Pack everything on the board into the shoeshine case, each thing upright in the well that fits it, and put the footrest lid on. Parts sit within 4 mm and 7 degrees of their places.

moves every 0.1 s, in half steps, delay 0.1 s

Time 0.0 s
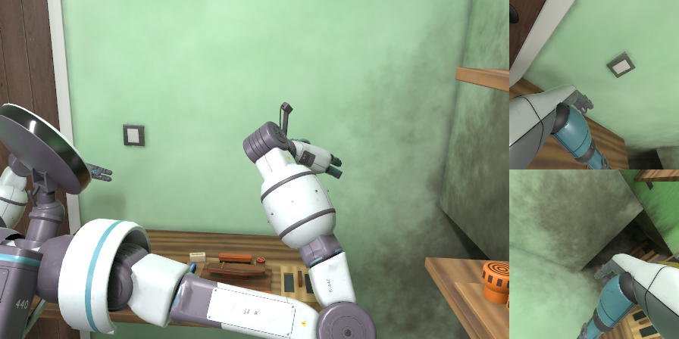C517 R543576552515522597589539478119t521486652i530630654m506630655e547639442 L366618627598520498505466406119t521513652i530370654m506370654e269694556

hold
R500496500 L500496500
R499488498e501494504 L500488500e493484498
R500478497e501486507 L499478498e488470494
R500468497e501476507 L499466498e487460493
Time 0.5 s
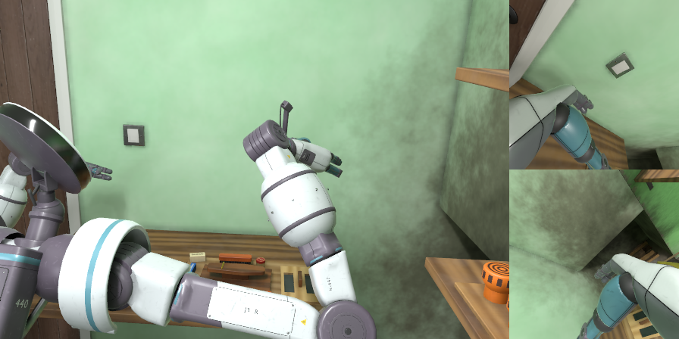C517 R542574552514521597589539478119t521486652i530630654m506630655e547638442 L366616627598520498505466406119t521513652i530370654m506370654e268693557

R500460497e499466506 L500460497e488454494
R499450498e502456506 L500450500e490446497
R500444500e502448506 L500444500e491440502
R500446500e502450503 L500446500e493444501
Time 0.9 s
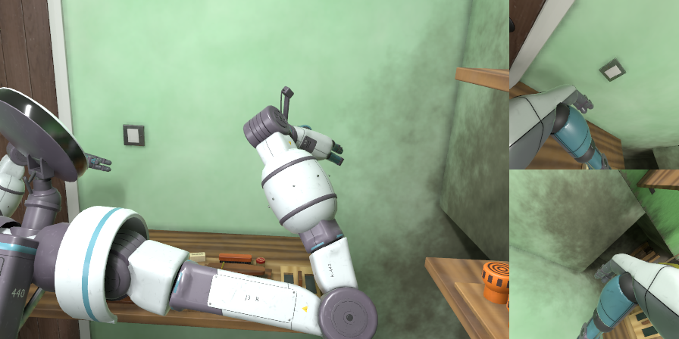C517 R542565551514521597589539478119t521486652i530630654m506630655e547631444 L366607627598520498505466406119t521513652i530370654m506370654e266683556

R500450500502500499500e501452502 L500450500e493448498
R500454500e500456500 L500452500502500499500e495452497
R500456500e500460500 L500456500e496454495
R499458498e500460503 L500458500e496454495
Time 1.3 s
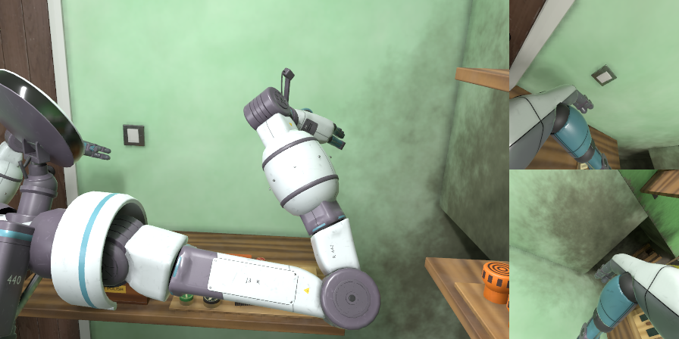C517 R542554552515521597589539478119t521486652i530630654m506630655e547621444 L366596627598520498505466406119t521513652i530370654m506370654e265671556

R500454497e500456500 L500454500e496452498
R500456500e500456500 L499454498e496452498
R500458500e500460500 L499458498e496454495
R500458500e500460500 L500456500e496452495
